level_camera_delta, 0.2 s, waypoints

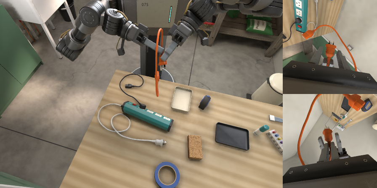R 66 452 474, 85 24 -47, 15 74 65, 8. L 82 469 451, -60 59 -55, -14 -75 -65, 46. Base. Camera 1667, -1 85 53, 100 1 0

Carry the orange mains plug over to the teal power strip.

R500500500500500500492 L500500500500500500454 B501500500
